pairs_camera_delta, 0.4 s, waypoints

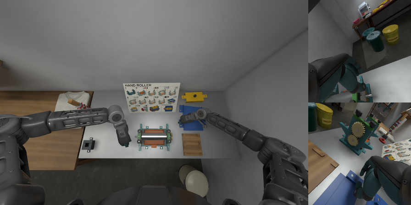R 254 168 875, 13 35 93, -99 13 9, 10, tips 18 29 106, 18 65 108, 6 43 74, -10 40 66. L -180 225 658, 0 36 93, -24 -90 35, 31, tips 16 -24 124, 24 -70 125, 6 -70 125, -10 -40 66. Base. Head 0 69. Camera 1722, 0 -36 -93

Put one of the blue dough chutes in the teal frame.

R: position x=+0 y=+0 z=+0 rotation rx=+0.0 ry=+0.1 rz=+0.0 grip=+1 thumb thumb_x=+0 thumb_y=+0 thumb_z=+0 index index_x=+0 index_y=+0 index_z=+0 middle middle_x=+0 middle_y=+0 middle_z=+0 ring ring_x=+0 ring_y=+0 ring_z=+0 | L: position x=-31 y=-15 z=+2 rotation rx=-0.1 ry=-10.4 rz=-27.9 grip=-1 thumb thumb_x=+0 thumb_y=+0 thumb_z=+0 index index_x=+0 index_y=+0 index_z=+0 middle middle_x=+0 middle_y=+0 middle_z=+1 ring ring_x=+0 ring_y=-1 ring_z=-1 | base forward=+0 left=+0 turn_left=+0.0
